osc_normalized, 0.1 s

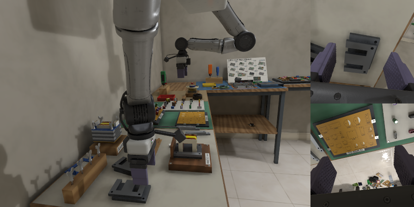R 143 -260 253, 0 0 -100, 1 -100 0, 94. L 128 440 77, 0 0 -100, -11 99 0, 78. Base. Camera -59 857 379, 32 -92 -25, -95 -31 -7

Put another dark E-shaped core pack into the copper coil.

[0.000, 0.000, 0.000, 0.000, 0.000, 0.000, -1.00, 0.004, 0.005, -0.068, 0.000, 0.000, 0.000, -0.55, 0.000, 0.000, 0.000]
